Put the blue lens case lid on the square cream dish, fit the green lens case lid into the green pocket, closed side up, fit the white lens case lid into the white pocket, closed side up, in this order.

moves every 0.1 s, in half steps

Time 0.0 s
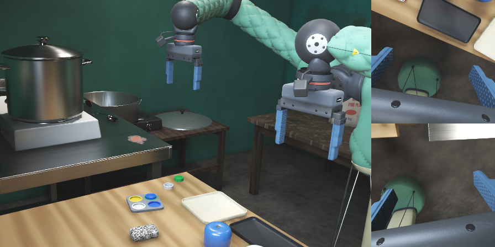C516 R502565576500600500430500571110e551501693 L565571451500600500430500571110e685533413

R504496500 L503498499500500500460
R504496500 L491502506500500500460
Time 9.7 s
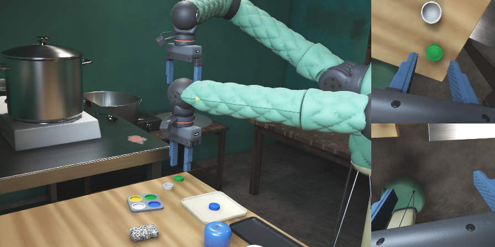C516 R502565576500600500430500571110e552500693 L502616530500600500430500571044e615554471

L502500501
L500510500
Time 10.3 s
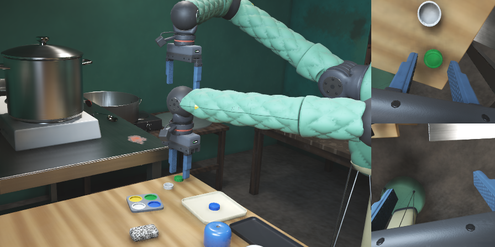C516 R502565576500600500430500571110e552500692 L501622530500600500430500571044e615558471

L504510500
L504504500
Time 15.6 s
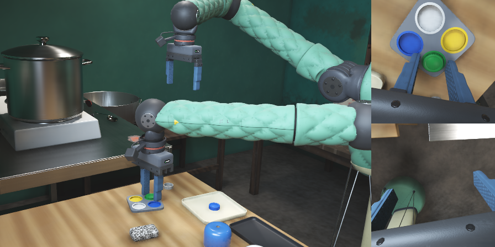C516 R502565576500600500430500571110e552500693 L483623498500600500430500571037e610562480

R499522464498500503460e477488457 L504470500
R497536441498500503460 L511450497506496499500
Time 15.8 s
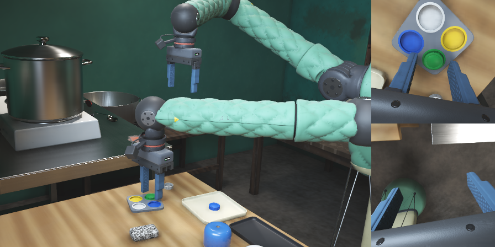C516 R501568572499600499430500571082e550499689 L483621498500600500430500571044e610559480

R495548426495500504462 L524436492513492499500
R495554421495500504500 L543430480520488498500
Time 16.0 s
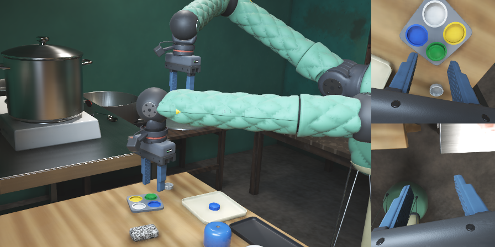C516 R500573564498600498430500571049e547496682 L485614497501600504428497569044e612557477

R493552420495500504500 L560426472525486497500
R494552419495500504500 L572428465528484496500
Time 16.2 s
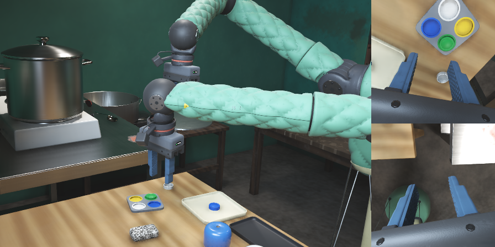C516 R499580556497600497430500571044e544494673 L491607494501599513424492565044e617555467

R494552419494500506500 L577434464527484495500e546502427
R493554420494500506500 L578438462527484495500e556504426
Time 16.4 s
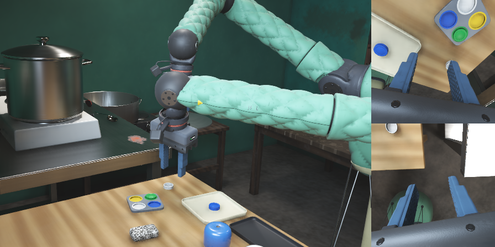C516 R498586547495600496430500572044e541493665 L499600490502597523420488559044e624555457

R491554421494500506500 L580438463528484496500e555510428
R491554421494500506500 L579440460529484495500e559516433
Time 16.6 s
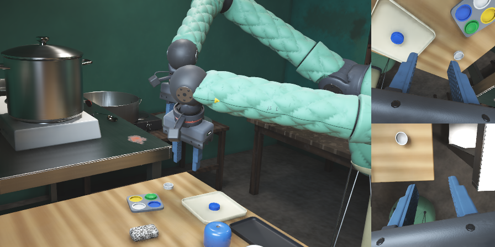C516 R497592538493600494430500572044e538492655 L507594485501595532417483553044e632554446

R493554420495500504500 L578442462528486494500
R493556425495500504500 L578442462527486495500
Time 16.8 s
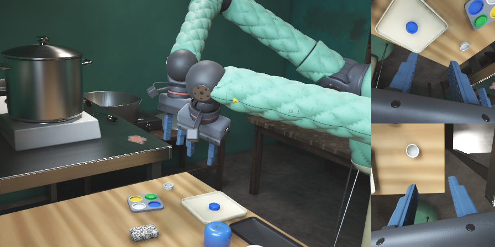C516 R496598529492599493430500572044e535492645 L515587481501591542414480546044e640555438

R493562429494500506500 L579440460528484496500
R493560444494500506500 L578438459528484496500e562522449
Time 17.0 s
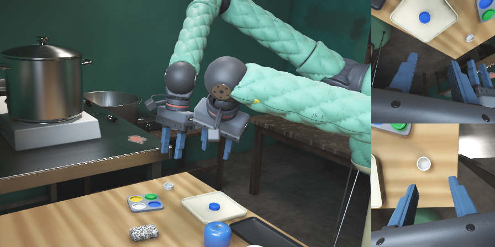C516 R495606521491599491430500571044e533494636 L524581476499586551411476538044e648558431

R496554462494500506500e480534438 L577438461527484495500e561516456
R497542479 L578436462528484494500e563520457
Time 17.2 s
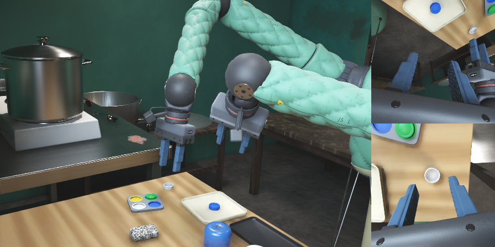C516 R494613517489599490430500571044e531497631 L532575472497581558408474530044e657559424

R499524490496500502500 L576436462527486495500e562518461
R501516498 L570448464528486496500e557530465
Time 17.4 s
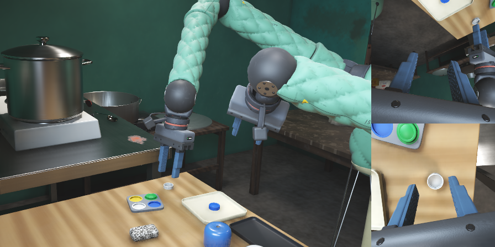C516 R494616515488599488430500572044e530498629 L539569468495575566406474523044e665560419

R501502498499500502500 L559454471528486496500e545530474
R503496499 L542466479522488495500
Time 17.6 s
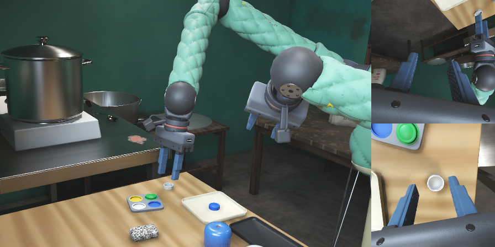C516 R494616515488598488430500571044e530498629 L546564464492568573405473515044e672562415

L528476485517490496500
L515486495
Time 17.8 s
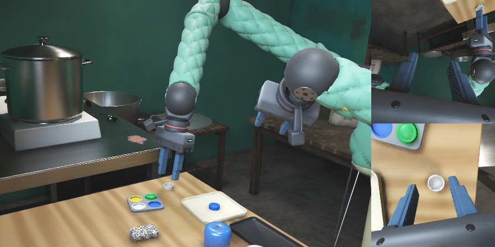C516 R494616515488598488430500571044e530498629 L549561462490564576404473509044e675564414

hold
hold
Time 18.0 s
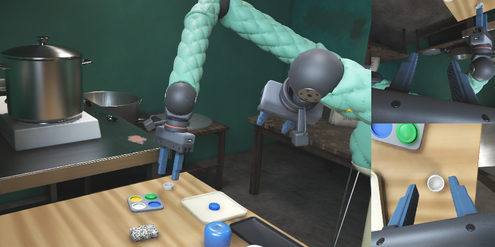C516 R494616515488598488430500571044e530498629 L549561462489563577404473509044e676564413

L503496499
hold
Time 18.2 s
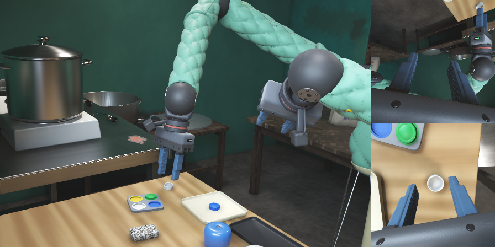C516 R494616515488598488430500572044e530498629 L549561462490563577404474509044e676564413

hold
R504494500
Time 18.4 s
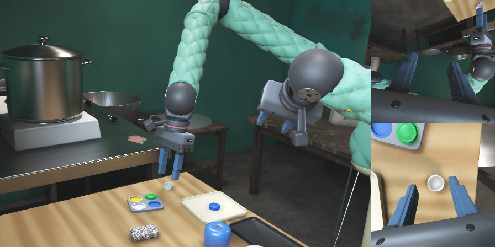C516 R494616515488598488430500571044e530498629 L549561462490563577404474509044e676564413

R506492501
hold
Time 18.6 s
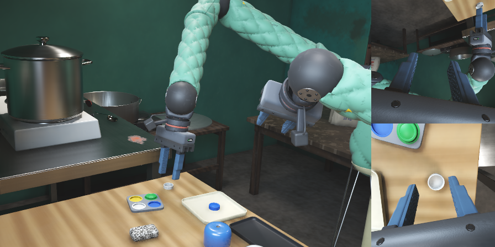C516 R494616515488598488430500571044e531498629 L549561462490563577404474509044e676564413

hold
R500498500
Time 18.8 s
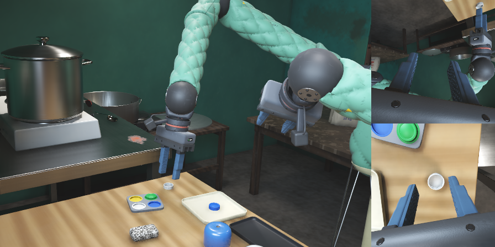C516 R494616515488598488430500572044e531498629 L549561462490563577404474509044e676564413

R498510499
R497524501
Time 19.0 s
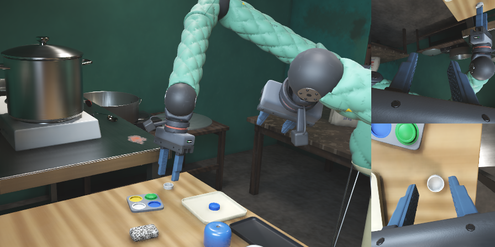C516 R494618515488598488430500572044e530498629 L549561462490563577404474509044e676564413

R497530501
R498528499
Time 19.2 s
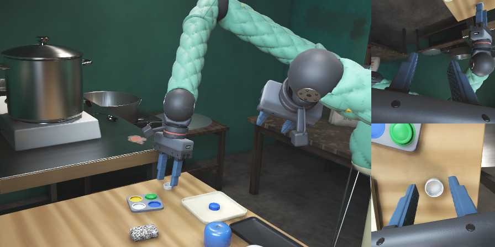C516 R493622515488599488430500572044e529500627 L549561462490563577404474509044e676564413

R501518498
R502510501
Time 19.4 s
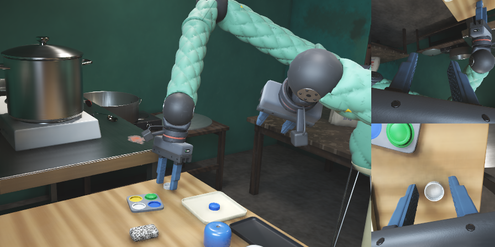C516 R493624515488599488430500571044e529501626 L549561462490563577404474509044e676564413

R502502501
hold
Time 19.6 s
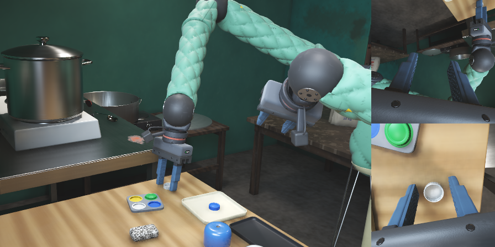C516 R493624515488599488430500571044e528501626 L549561462490563577404474509044e676564413

hold
R503496499499500502480
hold
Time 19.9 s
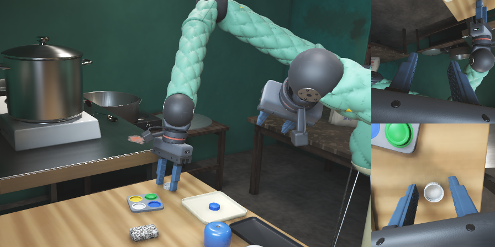C516 R493624515487598488430500571044e529501626 L549561462490563577404474509044e676564413

R504496500500500500500
hold
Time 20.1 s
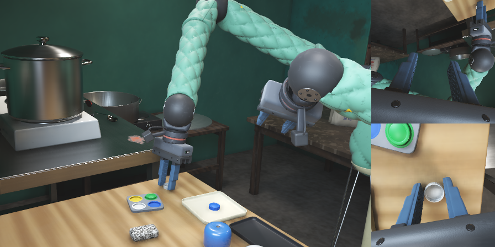C516 R493624515487598488430500571027e529501626 L549561462490563577404474509044e676564413

hold
R502496501
R502496501500500500495
hold
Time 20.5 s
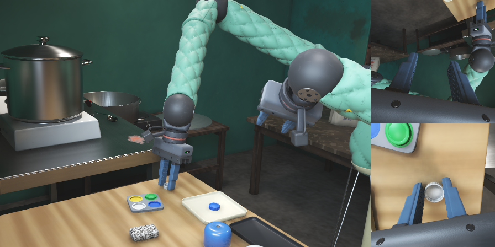C516 R493624515488598488430500571027e528501626 L549561462490563577404474509044e676564413

hold
R503484499 L503494502508494498500
